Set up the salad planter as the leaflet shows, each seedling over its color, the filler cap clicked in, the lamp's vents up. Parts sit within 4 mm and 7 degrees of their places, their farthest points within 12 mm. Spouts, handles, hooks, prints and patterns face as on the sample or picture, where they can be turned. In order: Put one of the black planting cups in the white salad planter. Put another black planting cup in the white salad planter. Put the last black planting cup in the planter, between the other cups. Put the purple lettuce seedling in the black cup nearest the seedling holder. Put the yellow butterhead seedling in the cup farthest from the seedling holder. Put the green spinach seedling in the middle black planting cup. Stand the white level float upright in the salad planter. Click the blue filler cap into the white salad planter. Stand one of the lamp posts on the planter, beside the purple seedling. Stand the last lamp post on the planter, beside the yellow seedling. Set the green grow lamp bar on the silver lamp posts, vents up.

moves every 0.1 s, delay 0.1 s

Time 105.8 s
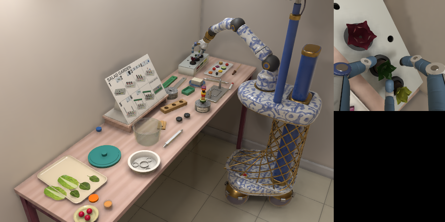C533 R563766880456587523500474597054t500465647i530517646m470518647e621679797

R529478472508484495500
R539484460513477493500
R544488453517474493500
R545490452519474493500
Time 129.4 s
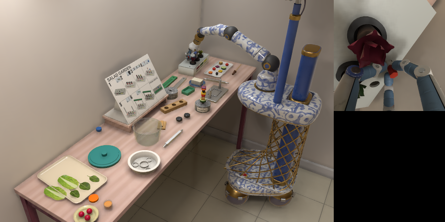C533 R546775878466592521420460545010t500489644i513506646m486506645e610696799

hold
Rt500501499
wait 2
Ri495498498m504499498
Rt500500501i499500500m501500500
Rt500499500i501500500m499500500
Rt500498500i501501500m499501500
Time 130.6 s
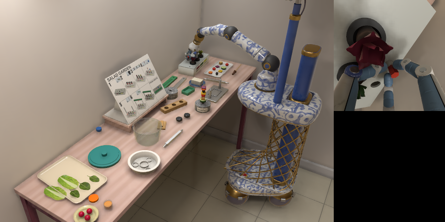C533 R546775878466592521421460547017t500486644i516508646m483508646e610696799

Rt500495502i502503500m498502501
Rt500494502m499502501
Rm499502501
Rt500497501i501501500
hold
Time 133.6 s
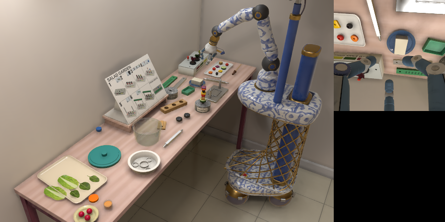C533 R573749808482595526414497450055t500464647i531518646m469518647e640647751

B501513500
B501518500
B502521500
B503525500
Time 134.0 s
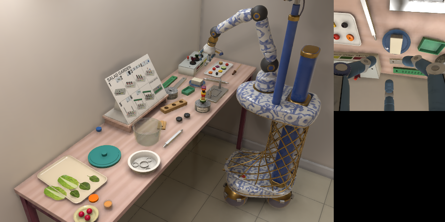C533 R569749803482595526414497450055t500464647i531518646m469518647e636647746

B503528500
B503532500
B504535500
B504539500
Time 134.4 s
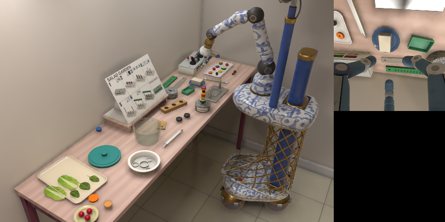C533 R561749793482595526414497450055t500464647i531518646m469518647e628647736

B504542500
B504545501
B505547501
B505549500
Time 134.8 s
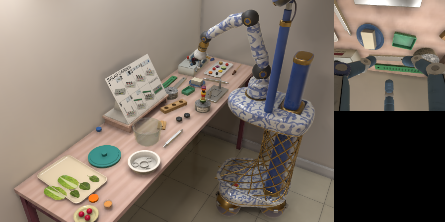C533 R549749778482595526414497449055t500464647i531518646m469518647e617647721

B505552500
B505554500
B506556500
B506558500
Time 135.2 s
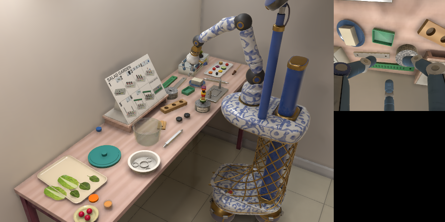C533 R535749760482595526414497450055t500464647i531518646m469518647e603647704

B506559500
B506560501
B506561501
B506562500
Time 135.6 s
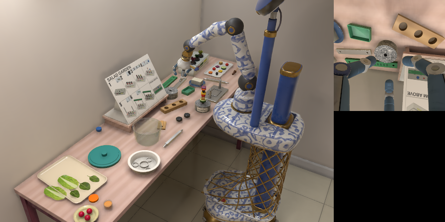C533 R520749741482595526414497449055t500464647i531518646m469518647e587647684

B506563500
B507563500
B507563500
B506562500
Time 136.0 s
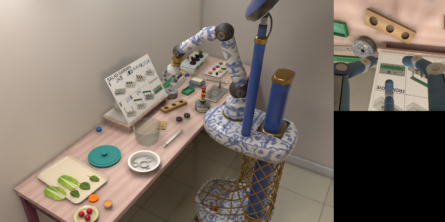C533 R503749720482595526414497449055t500464647i531518646m469518647e571647664

B506562500
B506561501
B506560501
B506558500
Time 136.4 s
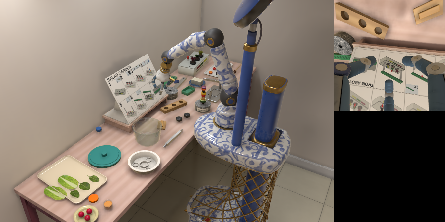C533 R487749700482595526414497449055t500464647i531518646m469518647e555647643

B506557500
B506555500
B505553500
B505551500
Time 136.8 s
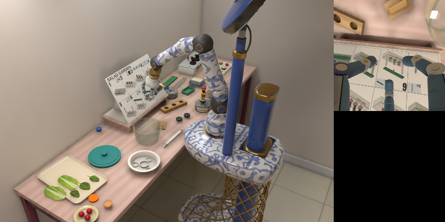C533 R473749682482595526414497449055t500464647i531518646m469518647e541647625

B505549500
B505546500
B504543500
B504540501
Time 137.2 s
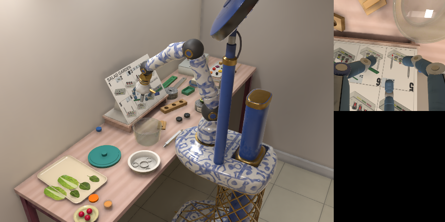C533 R461749666482595526414497449055t500464647i531518646m469518647e529647610

B504537501
B503534500
B503530500
B503526500
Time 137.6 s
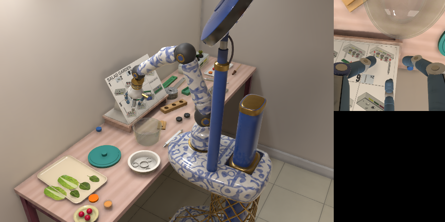C533 R452749655482595526414497449055t500464647i531518646m469518647e520647598

B502523500
B502519500
B501515500
B501511500
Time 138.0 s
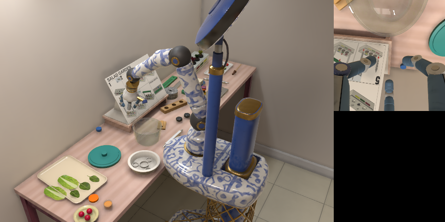C533 R447749648482595526414497449055t500464647i531518646m469518647e515647592

B501508500
hold
hold
hold
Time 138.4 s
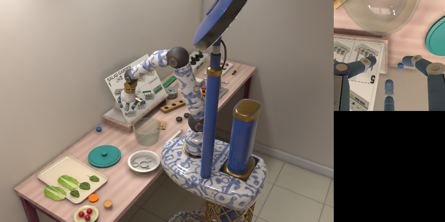C533 R445749647482595526414497449055t500464647i531518646m469518647e513647590

hold
hold
hold
hold
R489500501503495500500
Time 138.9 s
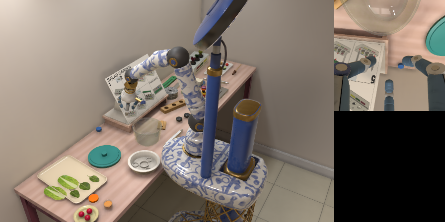C533 R446749647481595525414497449055t500464647i531518646m469518647e514647590

R476500502507488499500
R459503502511481498500
R449507503514475497500
R447519507516471494500
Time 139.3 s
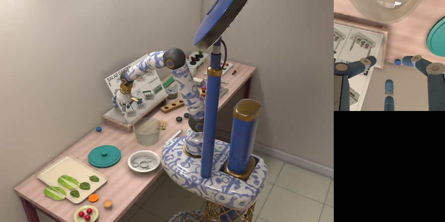C533 R434749648478592532426505433055t500464647i531518646m469518647e504651590

R451532510515471490500
R455542513511472485500
R459546514508474481500
R461548516504477477500
